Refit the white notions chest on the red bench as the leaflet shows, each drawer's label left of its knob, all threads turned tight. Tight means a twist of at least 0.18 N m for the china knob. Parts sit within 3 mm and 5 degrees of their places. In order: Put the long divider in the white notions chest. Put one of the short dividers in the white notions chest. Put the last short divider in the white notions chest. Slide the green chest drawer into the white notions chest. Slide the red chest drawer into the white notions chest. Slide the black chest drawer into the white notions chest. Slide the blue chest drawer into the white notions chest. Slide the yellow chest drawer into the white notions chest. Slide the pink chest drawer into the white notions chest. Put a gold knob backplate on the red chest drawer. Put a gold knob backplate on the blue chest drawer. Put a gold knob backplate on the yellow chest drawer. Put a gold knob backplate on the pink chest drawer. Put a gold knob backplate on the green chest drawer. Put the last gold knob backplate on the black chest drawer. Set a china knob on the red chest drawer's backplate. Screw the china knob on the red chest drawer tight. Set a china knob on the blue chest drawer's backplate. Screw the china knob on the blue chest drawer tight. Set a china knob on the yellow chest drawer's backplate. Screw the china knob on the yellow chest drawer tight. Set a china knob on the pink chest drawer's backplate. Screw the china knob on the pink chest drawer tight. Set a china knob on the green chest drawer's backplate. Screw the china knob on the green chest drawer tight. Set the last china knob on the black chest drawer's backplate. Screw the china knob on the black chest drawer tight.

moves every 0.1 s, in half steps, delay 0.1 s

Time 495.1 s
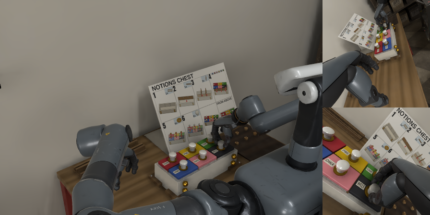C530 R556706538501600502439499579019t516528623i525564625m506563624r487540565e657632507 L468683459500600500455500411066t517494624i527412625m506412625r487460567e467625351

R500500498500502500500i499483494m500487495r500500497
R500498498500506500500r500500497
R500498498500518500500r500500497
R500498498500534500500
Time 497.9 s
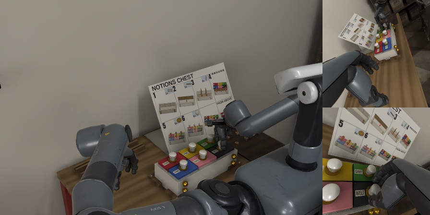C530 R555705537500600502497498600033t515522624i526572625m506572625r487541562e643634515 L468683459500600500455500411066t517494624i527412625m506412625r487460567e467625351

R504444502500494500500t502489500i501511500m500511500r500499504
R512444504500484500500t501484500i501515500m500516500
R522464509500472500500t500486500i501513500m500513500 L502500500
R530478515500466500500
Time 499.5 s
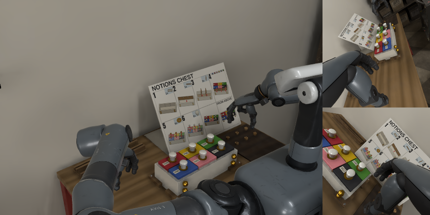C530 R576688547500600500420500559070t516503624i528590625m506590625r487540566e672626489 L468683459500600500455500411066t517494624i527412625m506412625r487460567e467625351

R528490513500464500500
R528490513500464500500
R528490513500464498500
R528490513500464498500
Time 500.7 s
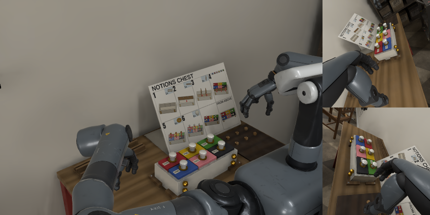C530 R592683553500600500400500496070t516503624i528590625m506590625r487540566e671625490 L468683459500600500455500411066t517494624i527412625m506412625r487460567e467625351

R500500500500500500500
hold
hold
hold
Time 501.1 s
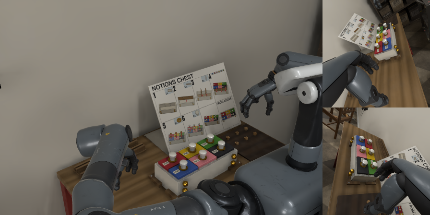C530 R592683553500600500400500496070t516503624i528590625m506590625r487540566e671625491 L468683459500600500455500411066t517494624i527412625m506412625r487460567e467625351

hold
hold
hold
hold
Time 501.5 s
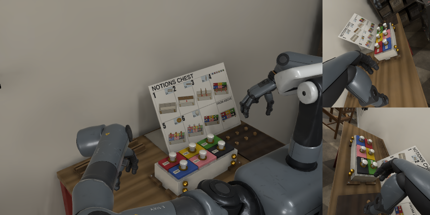C530 R592683553500600500400500496070t516503624i528590625m506590625r487540566e671625491 L468683459500600500455500411066t517494624i527412625m506412625r487460567e467625351

done
